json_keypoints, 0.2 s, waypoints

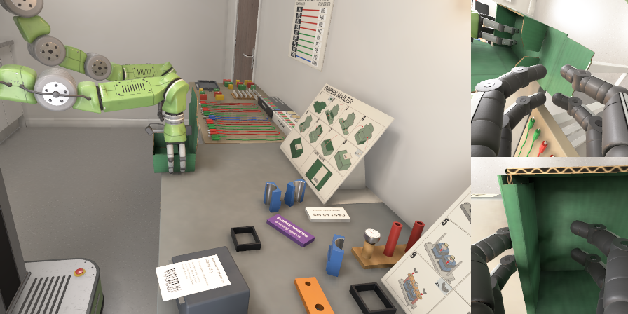R 559 -73 868, 3 1 -100, -4 100 1, 48, tips 18 -33 147, 18 31 146, -18 34 146, -18 -33 147. L 533 252 926, 3 -82 -57, -32 53 -79, 15, tips 19 19 145, 18 -11 144, -18 -11 144, -18 11 144. Base. Camera 539 -1066 1353, 20 89 -41, 98 -18 7
{"right": {"points": [555.6, -74.3, 987.5, 560.5, -107.1, 867.2, 558.1, -38.7, 867.9], "thumb": [18.4, -33.0, 146.8], "index": [18.4, 31.4, 146.2], "middle": [-18.4, 33.9, 146.3], "ring": [-18.4, -33.1, 146.6]}, "left": {"points": [529.3, 350.6, 994.5, 527.4, 261.0, 912.8, 538.4, 242.7, 939.9], "thumb": [18.5, 19.3, 145.3], "index": [18.4, -11.3, 144.0], "middle": [-18.4, -11.4, 144.0], "ring": [-18.4, 11.3, 144.0]}, "base": [0.0, 0.0, 0.000]}

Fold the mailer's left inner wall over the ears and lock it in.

{"right": {"points": [554.0, -72.5, 977.7, 559.4, -113.4, 858.0, 557.1, -33.2, 857.4], "thumb": [18.4, -32.9, 146.8], "index": [18.4, 43.4, 149.2], "middle": [-18.4, 32.9, 146.4], "ring": [-18.4, -32.8, 146.5]}, "left": {"points": [527.1, 351.8, 981.3, 527.7, 265.1, 896.0, 534.0, 242.3, 928.8], "thumb": [18.5, 20.3, 147.3], "index": [18.4, -20.3, 147.0], "middle": [-18.4, -20.4, 147.0], "ring": [-18.4, 20.3, 147.0]}, "base": [0.1, 0.1, 0.000]}
